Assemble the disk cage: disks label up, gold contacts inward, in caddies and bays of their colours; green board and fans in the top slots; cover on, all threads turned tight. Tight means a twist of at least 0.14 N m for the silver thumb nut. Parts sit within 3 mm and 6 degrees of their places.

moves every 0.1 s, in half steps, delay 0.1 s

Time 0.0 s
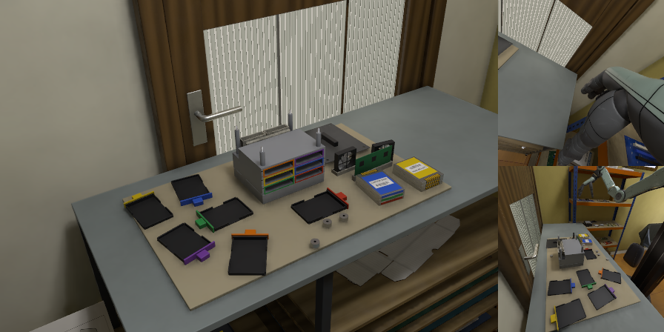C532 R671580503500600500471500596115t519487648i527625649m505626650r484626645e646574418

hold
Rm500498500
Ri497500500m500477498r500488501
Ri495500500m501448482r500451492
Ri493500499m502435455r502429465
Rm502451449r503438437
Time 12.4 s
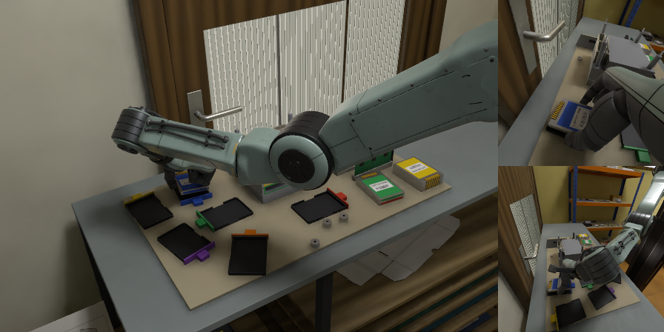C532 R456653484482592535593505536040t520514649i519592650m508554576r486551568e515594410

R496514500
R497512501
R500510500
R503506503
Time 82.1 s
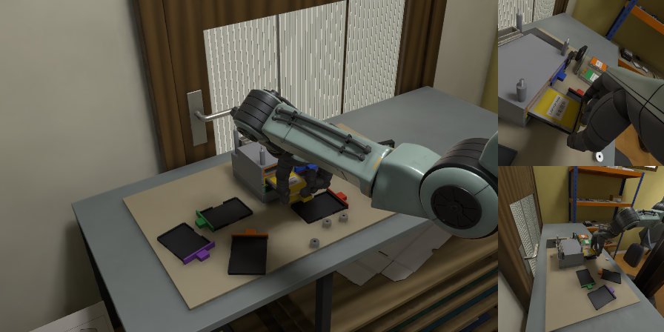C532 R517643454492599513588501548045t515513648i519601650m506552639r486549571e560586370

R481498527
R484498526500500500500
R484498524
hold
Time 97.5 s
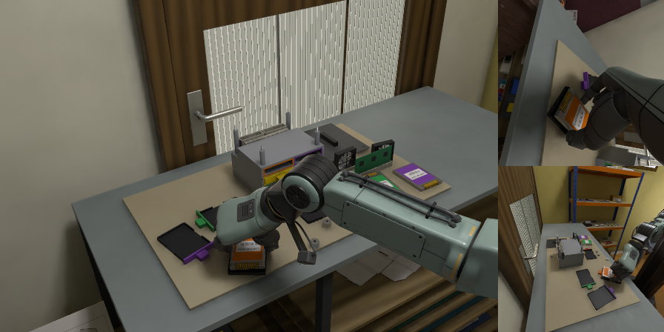C532 R489655424508586550400505508038t519518649i520596650m508554575r486551567e583600346

R495500496
R499500497497500501500
R500502500494500500500
R499502502491500501500
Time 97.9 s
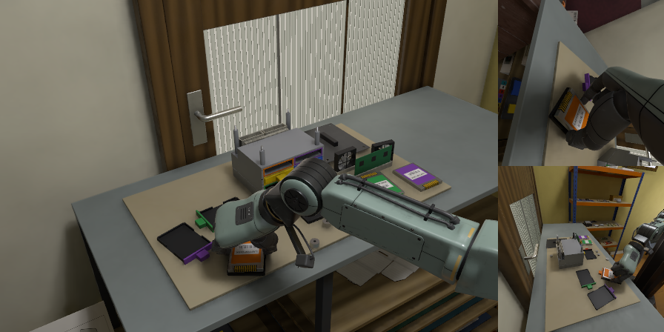C532 R488656423508587549400504508038t519518649i520596650m508554575r486551567e583600346

R500502500492500503500
R502504501496500505500t502519497
R502504501500500506500
R503506499501500509500
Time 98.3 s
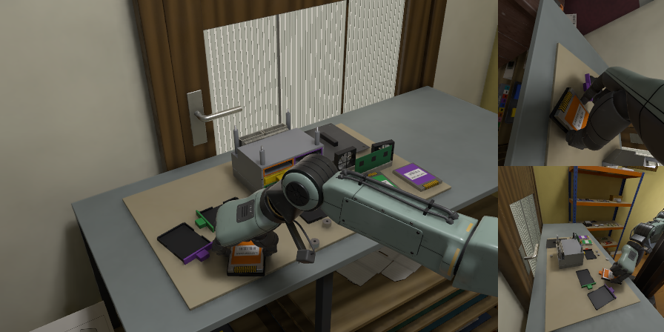C532 R488656424506589545400503507038t519518649i520596650m508554575r486551567e583600347

R503504499501500509500
hold
hold
Rt502516498i501483498
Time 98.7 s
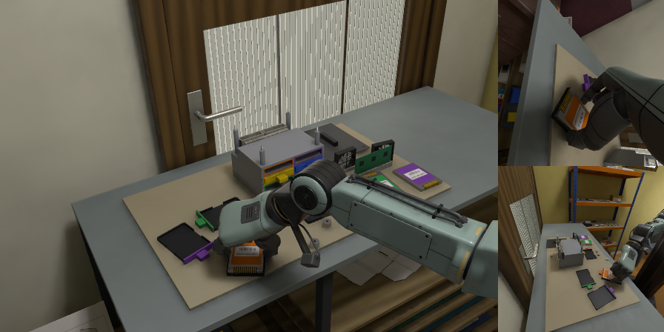C532 R488657423501589546400498508038t519518648i520597650m508554575r486551567e585600346

Rt501507500i500493500
Rt500499500i500501500
R500500500
R500488500t500499500
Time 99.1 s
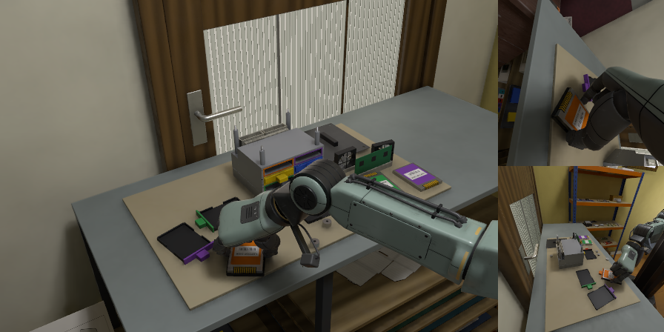C532 R488657423502589545400498508039t519517648i519598650m508554575r486551567e585600346

R500474504497500501500t500499500i501500500
R501470515485500501500t500498500i500502500m500500501r500500501
R502474529468498500500t500493500i500506500m500499506r500498506
R502482546452498501500t500490500i499509500m500499507r500499506
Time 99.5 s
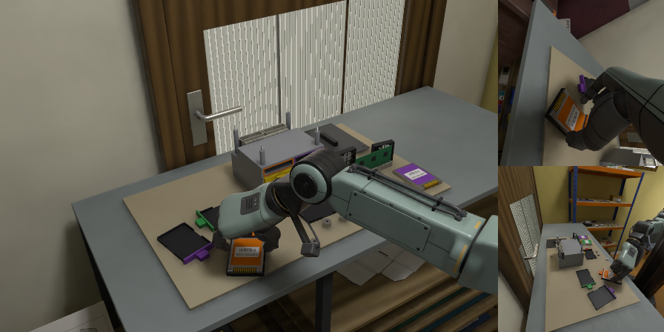C532 R488653424501591541400498508041t519516648i520599650m508554575r486551567e584600347

R501490554444500502500t500491500m500500507r500499506
R502496550445500503500i500503500m500500507r500499506
R502498544452500503500m500500506r500499506
R502500533461500502500m500499505
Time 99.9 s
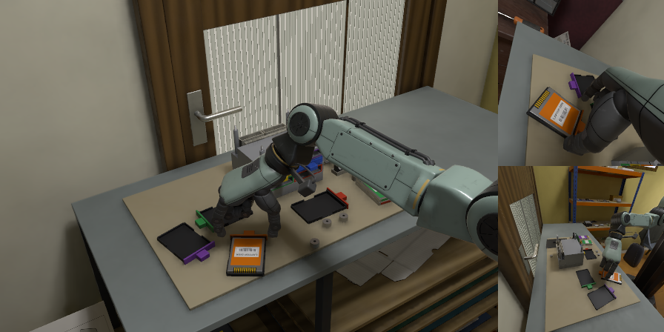C532 R489651433500600504400499507055t519506648i519607650m508553584r486550575e574592366

R501500524472500500500
R501502515483500500500m500500502
Rm500500501r500499501
hold
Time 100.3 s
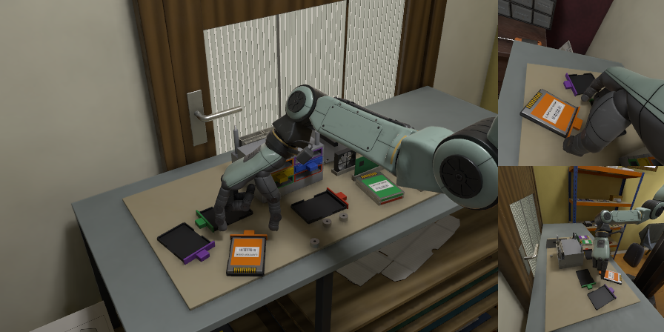C532 R489651438499598481400500507055t519505648i520607650m508552589r486549579e568584381

hold
R501512498
R500526500500502500500
R500530500
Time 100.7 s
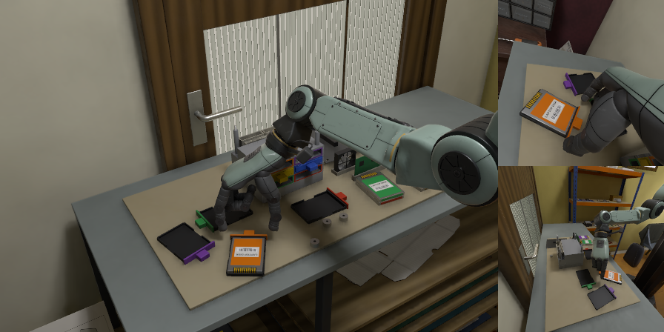C532 R489652438499598481400500507055t519505648i520607650m508552590r486548580e568584381

R500526500
R500514500
R500504500
hold
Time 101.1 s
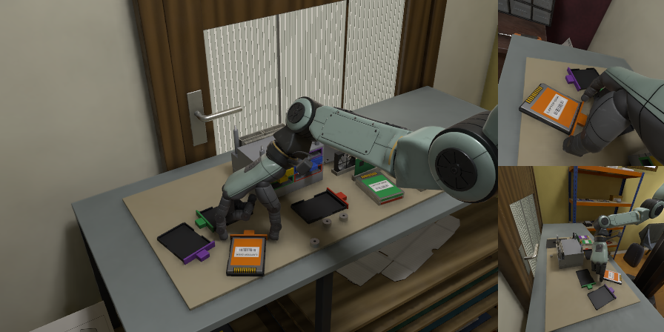C532 R489657438499598481400500508055t519505648i520607650m508552590r486548580e567583382

hold
hold
R501502498
Rt501500501
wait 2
Rt501500500
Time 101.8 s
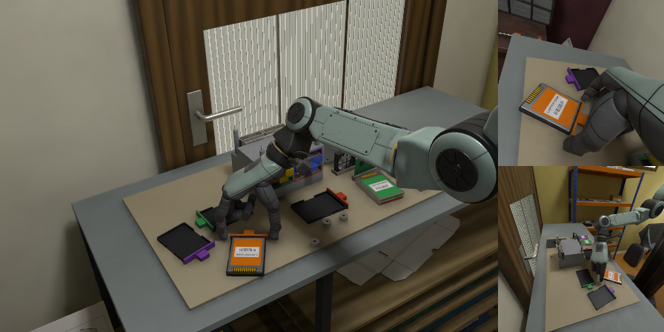C532 R489657438499598481400500508055t519505649i520607650m508552590r486548580e567583382

Rt501499500i500499500
Rt501502500i500496500
hold
Ri500496500
Rt501503500i500496500
Ri500496500
Ri500495500
hold
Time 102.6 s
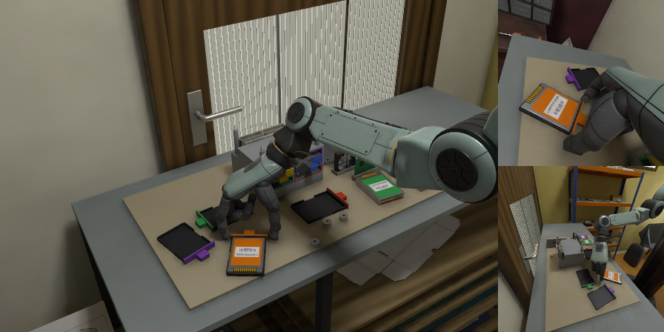C532 R489657438499598481400500508052t519506649i520602650m508552590r486548580e567583382

Rt500504500i500495500
Ri499500500
Ri500501500
Rt501505500i501494500r500500499
Rt501518499i502481498m500500497r500500497
Rt502532497i503468495m500499496r500500496
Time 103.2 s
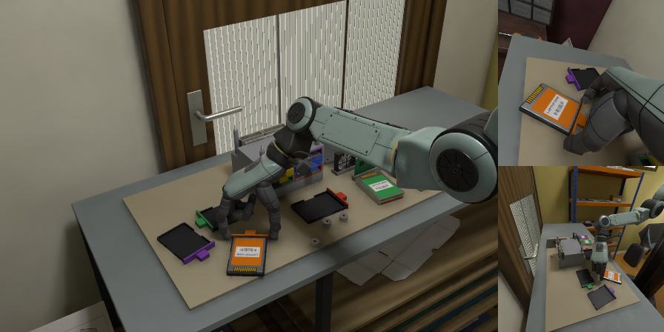C532 R489657438499598481400500508050t519507649i519600650m508552590r486548580e567583382

Rt502536495i504466493
Rt502538494i504465493m500500496r500500496
Rt502538494m500500496
Rm500500496r500500497
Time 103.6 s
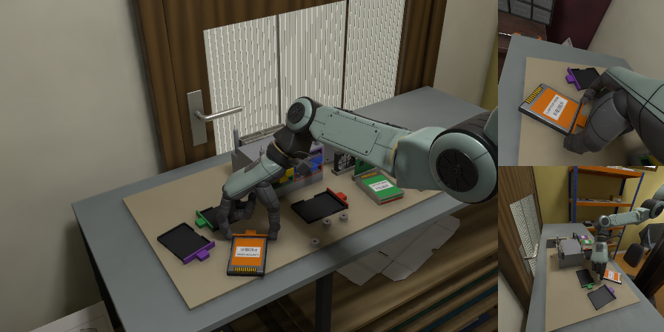C532 R489657438499598481400500508047t519509649i520597650m508552585r486548576e567583382

Rm500500496r500501497
Rm499497502r500501497
Rm499501507
hold
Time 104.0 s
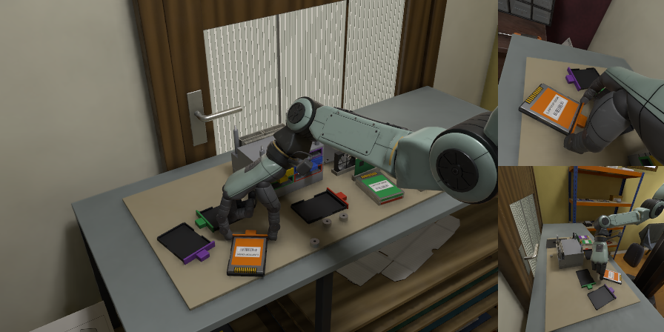C532 R489657438499598481400500508046t519509649i519597650m508551581r486549572e568583382

Rm500502508
Rm500502508
Rm500502508
Rm499503508
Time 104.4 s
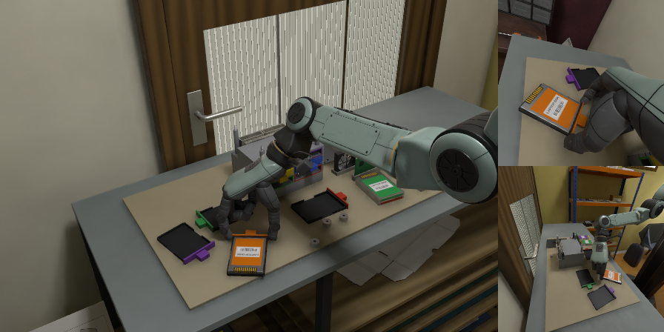C532 R489657438499598481400500508047t519509649i519597650m507552592r486549571e568583382

Rm499503508
Rm500504508
Rm500504508
Rm500505508
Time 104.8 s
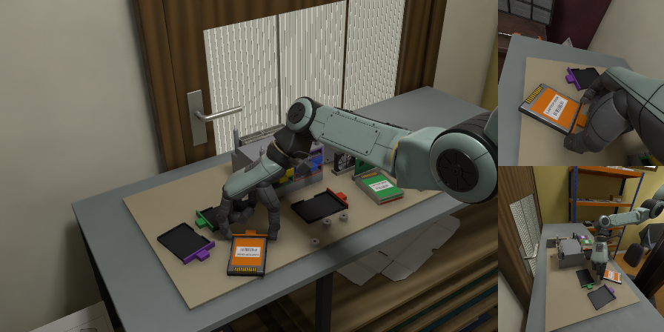C532 R489657438499598481400500508048t519509649i520597650m507555601r486549571e568583382

Rm500505508
hold
Rm500493500
Rm500497502
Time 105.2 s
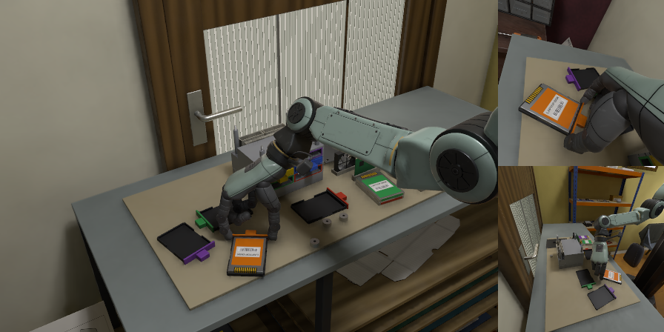C532 R489657438499598481400500508051t519509649i520597650m507561611r486549571e568583382

Rm499504506
Rm499507508
Rm499506507
Rm500502505
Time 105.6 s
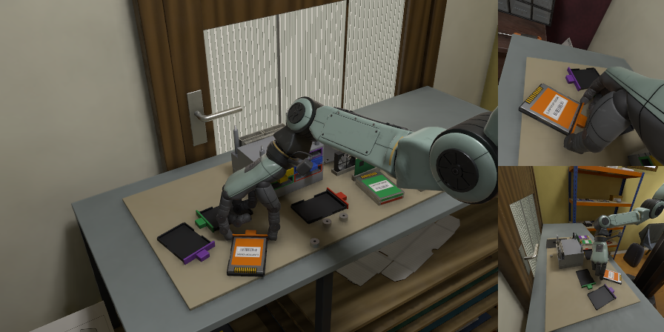C532 R489657438499598481400500508051t519509649i519597650m506562616r486549571e568583382

Rm500502505
Rm500501504
hold
hold
